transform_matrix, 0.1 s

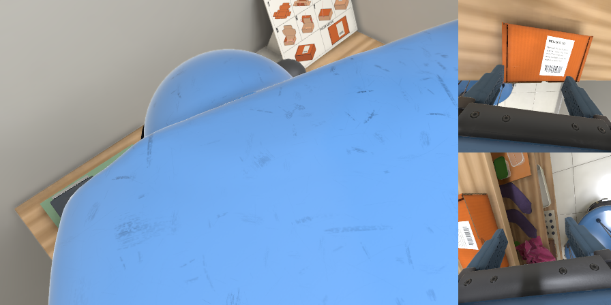R 371 -199 82, 42 0 -91, -79 -50 -37, 94. L 498 -10 170, 24 -13 -96, 47 -85 24, 94. Base. Camera -120 257 890, 62 -12 -78, -21 -98 -1
right matrix: 0.451 -0.786 0.422 0.371 -0.867 -0.498 -0.001 -0.199 0.212 -0.365 -0.906 0.082; gripper: 0.094
left matrix: 0.849 0.470 0.243 0.498 0.509 -0.850 -0.135 -0.010 0.143 0.238 -0.961 0.170; gripper: 0.094
base: 0.000 0.000 0.000

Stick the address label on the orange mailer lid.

right matrix: 0.451 -0.786 0.422 0.372 -0.867 -0.498 -0.001 -0.199 0.211 -0.365 -0.907 0.082
left matrix: 0.849 0.470 0.240 0.499 0.508 -0.851 -0.131 -0.011 0.142 0.233 -0.962 0.169
